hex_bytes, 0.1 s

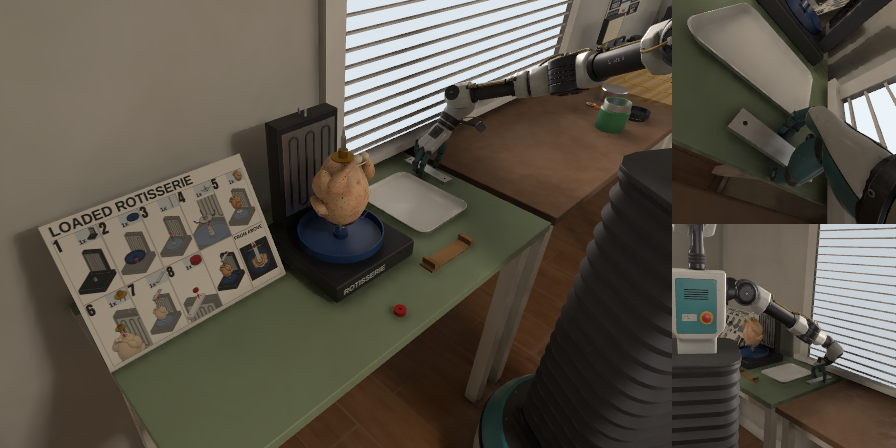R 302 774 1347, -8 99 9, -78 0 -62, 56, tips 15 11 124, 24 82 125, 6 83 125, -10 40 66, -21 39 59. Base. Camera 1609, 1 60 80, 100 -1 0

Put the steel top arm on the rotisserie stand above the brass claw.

80080080080080080084A7FF8288008007DF8008007E0800800800800800800800800800800
